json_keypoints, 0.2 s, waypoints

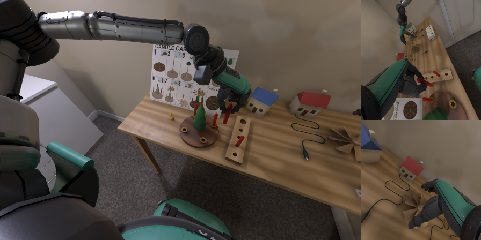R 583 -419 132, 0 0 -100, 100 1 0, 96, tips 15 -12 123, 21 106 124, 4 107 125, -13 107 122, -28 104 102. L 435 8 199, 2 -4 -100, -26 96 -5, 2, tips 15 -34 124, 17 -57 125, 7 -45 63, -10 -42 56, -22 -42 51. Base. Head 23 42. Camera 138 33 473, 58 29 -76, 38 -92 -6
{"right": {"points": [583.0, -418.2, 252.2, 525.0, -419.0, 132.2, 641.0, -418.4, 132.1], "thumb": [15.0, -12.3, 123.0], "index": [21.1, 105.7, 124.2], "middle": [3.9, 106.5, 125.3], "ring": [-12.7, 107.0, 121.6], "little": [-28.1, 104.4, 102.2]}, "left": {"points": [432.6, 13.8, 318.8, 432.5, 19.0, 198.4, 438.3, -2.1, 199.5], "thumb": [15.3, -33.9, 124.1], "index": [17.0, -57.1, 125.3], "middle": [6.6, -44.6, 62.8], "ring": [-9.9, -42.2, 56.2], "little": [-21.7, -41.6, 51.4]}, "base": [0.0, 0.0, 0.000], "head": [0.399, 0.737]}

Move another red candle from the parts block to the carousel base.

{"right": {"points": [583.3, -418.3, 252.1, 525.2, -419.3, 132.1, 641.2, -418.7, 132.1], "thumb": [14.9, -12.0, 123.1], "index": [21.1, 105.6, 124.3], "middle": [3.7, 106.2, 125.0], "ring": [-12.8, 107.2, 121.5]}, "left": {"points": [412.3, 54.5, 311.1, 411.8, 59.7, 190.8, 417.9, 40.6, 191.6], "thumb": [17.8, -49.7, 119.0], "index": [18.8, -42.5, 119.7], "middle": [6.6, -44.1, 63.4], "ring": [-10.4, -41.7, 56.7], "little": [-21.3, -41.1, 51.7]}, "base": [0.1, 0.0, 0.000]}
